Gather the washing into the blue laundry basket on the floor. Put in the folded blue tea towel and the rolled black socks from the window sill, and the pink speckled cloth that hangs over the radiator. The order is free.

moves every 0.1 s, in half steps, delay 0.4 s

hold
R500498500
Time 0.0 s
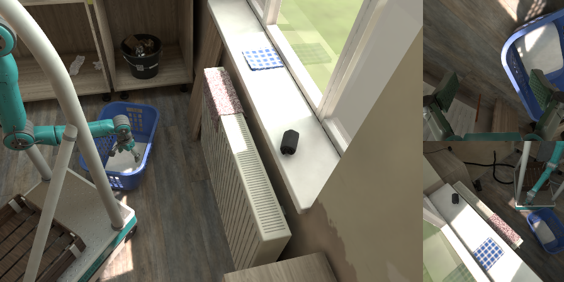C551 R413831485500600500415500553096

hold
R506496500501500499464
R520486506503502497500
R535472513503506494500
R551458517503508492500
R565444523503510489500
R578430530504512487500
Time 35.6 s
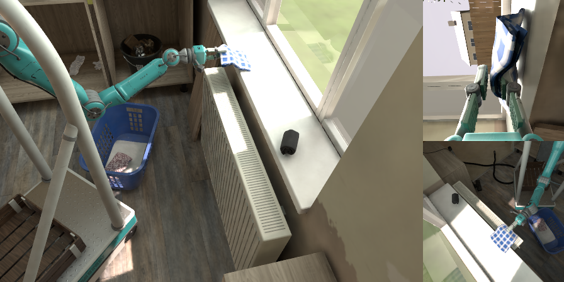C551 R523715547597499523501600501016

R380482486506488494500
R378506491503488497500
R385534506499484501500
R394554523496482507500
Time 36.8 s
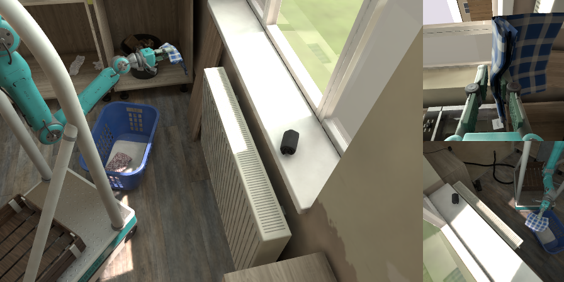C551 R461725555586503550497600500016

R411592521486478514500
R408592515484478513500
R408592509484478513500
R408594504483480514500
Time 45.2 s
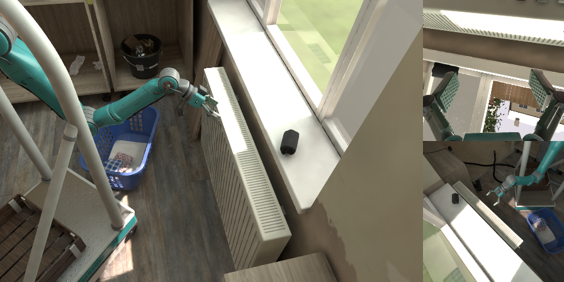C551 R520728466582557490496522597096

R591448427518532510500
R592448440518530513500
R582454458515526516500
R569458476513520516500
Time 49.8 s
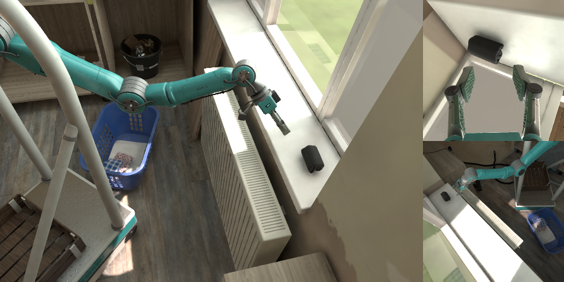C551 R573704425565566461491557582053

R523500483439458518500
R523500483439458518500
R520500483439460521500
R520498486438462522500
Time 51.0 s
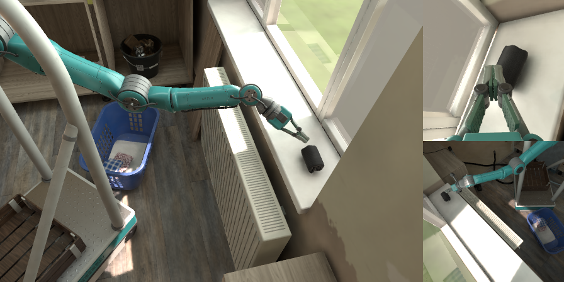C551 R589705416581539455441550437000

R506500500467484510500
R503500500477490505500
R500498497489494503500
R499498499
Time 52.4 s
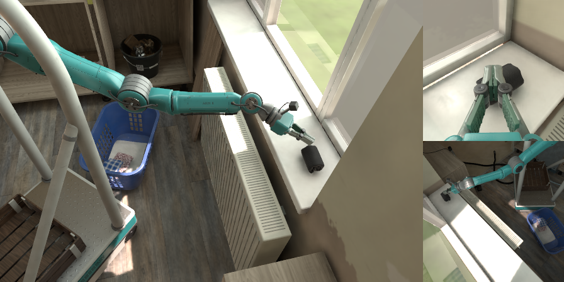C551 R592706415586531459456500410000

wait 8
R504504496
R510510493
R510518490
R509522492
R506520494
R503518497
R499514499
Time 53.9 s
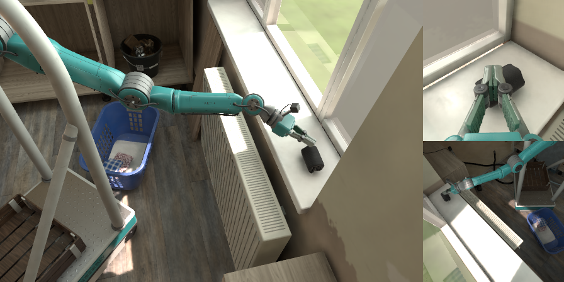C551 R594708415586531458456500410000

R499506499
R499506499
hold
R496502499
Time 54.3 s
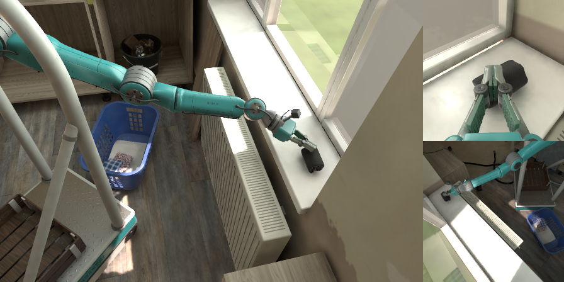C551 R596713414586530458456500410000

hold
hold
hold
hold
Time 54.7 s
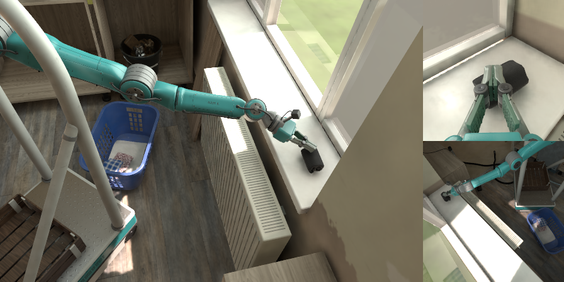C551 R596714414586531459456501410000

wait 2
R496500499
R496502499
R497504500
R497504500
R496502504
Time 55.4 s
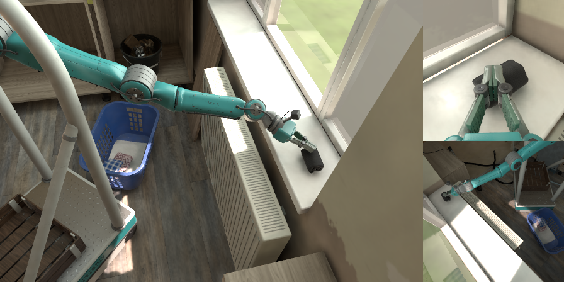C551 R596714414586531459456501410000

R496500510500500503500
R494500517
R493500521
R491502523
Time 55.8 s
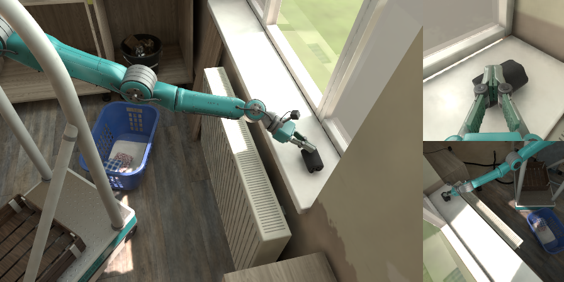C551 R596715414586530458456500410000

R490504521
R491506517
R493506513
R496504507
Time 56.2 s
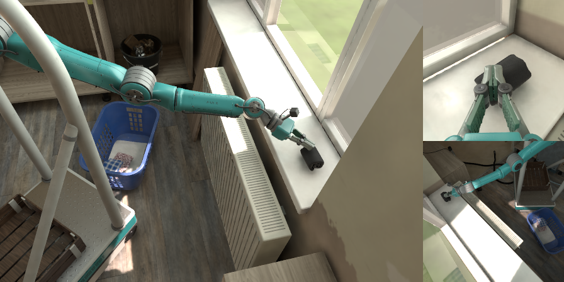C551 R595714417585531458456500410000

hold
hold
hold
hold
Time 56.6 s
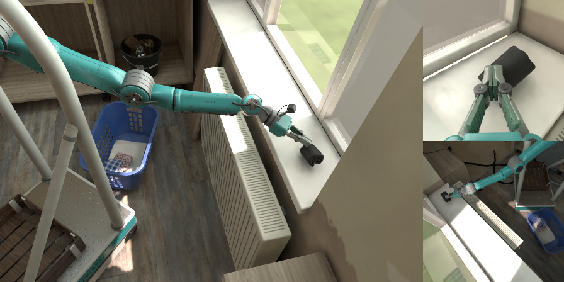C551 R594715421585531458456500410000

hold
hold
hold
hold
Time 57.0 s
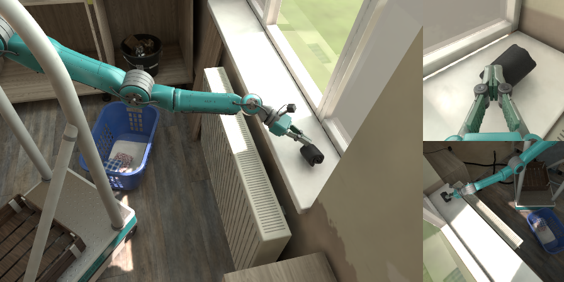C551 R594715422585531458456500410000

hold
R497498503
R496500510
R496502516
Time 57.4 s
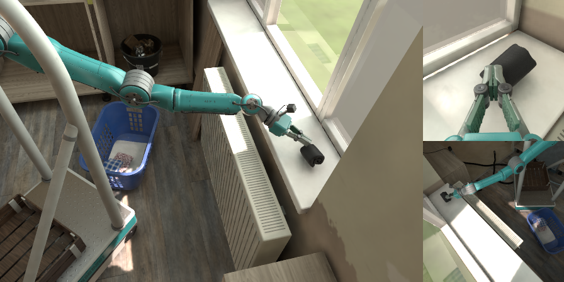C551 R594715422585531458456500410000

R494504517
R494506517
R493508516
R494508514
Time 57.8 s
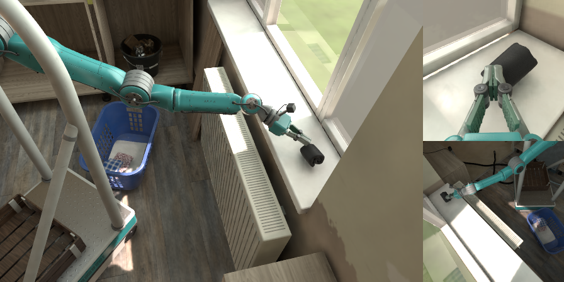C551 R593715423585531458456500410000

R494508514
R496506513
R497504514
R496502516
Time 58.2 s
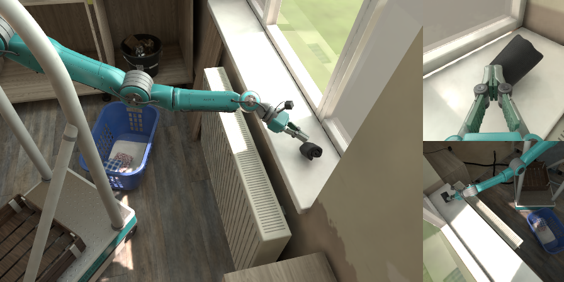C551 R593716427585531458456500410000

R493498516
R493496516
R491492517
R490490518
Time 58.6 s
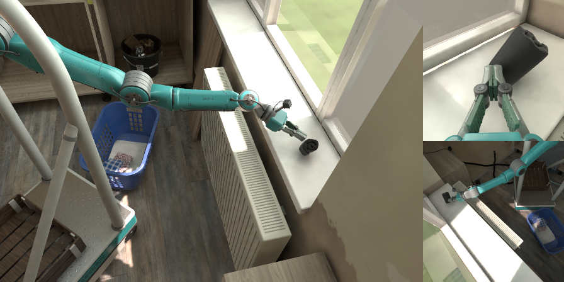C551 R592718430585531458456500410000

R486490517
R480486514
R473484510500498500500
R466482503501492501500
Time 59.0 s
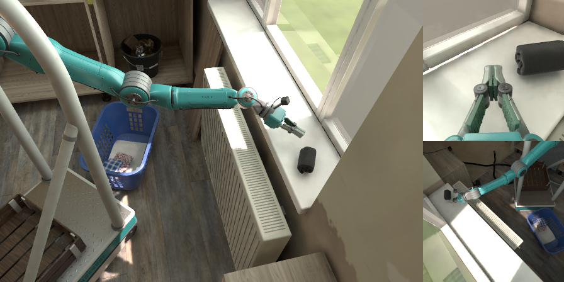C551 R591718434585531458456500410000

R459478495503484506540
R462480484504480507540
R469486477503480506540
R478490472501486504540
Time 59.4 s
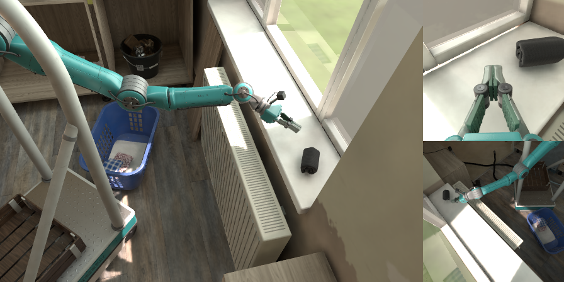C551 R587716438586532459457500410000

R483494474503492503540
R490498484501496501540
R496498493500500500540
R499498499500500500531
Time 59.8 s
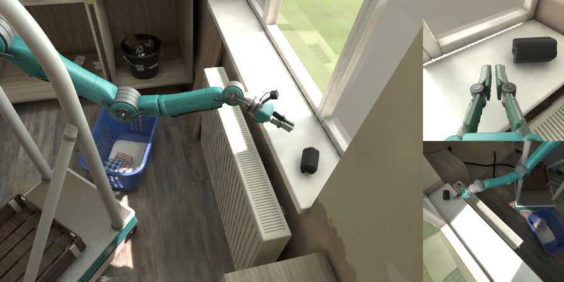C551 R579712435589536471469500405014

R499498499500500500500
hold
hold
hold
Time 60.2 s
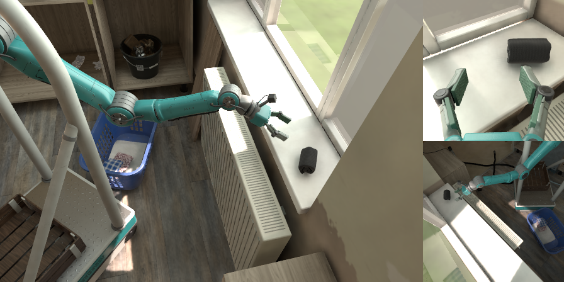C551 R577712432589538475472500404083

hold
hold
hold
hold
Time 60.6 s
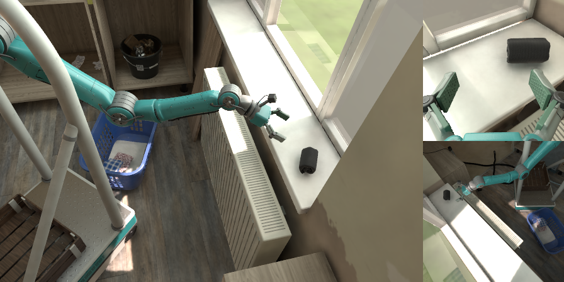C551 R577712432589538475472500404096

hold
hold
hold
hold
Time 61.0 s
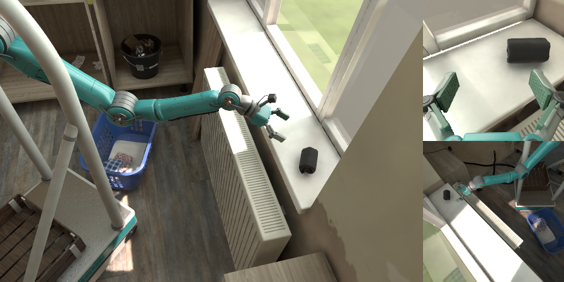C551 R577712432589538475472500404096

R511494486499504499460
R523490472499510496460
R531486461497514494460
R539486454497516494500
R546486447497518491460
R548488444497518491460
R543498449497514494460
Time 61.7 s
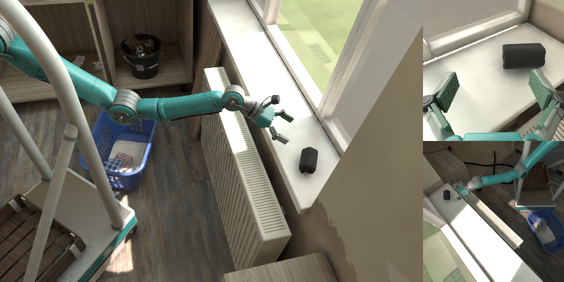C551 R580711428588536470468500405095

R534508461497508497463
R521520476
R509526489
R501524496
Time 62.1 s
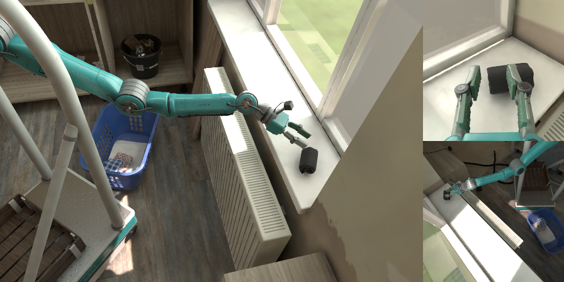C551 R591708417586530458456500410033

R499514499
R496512499501500501500
R494508500
R490504501
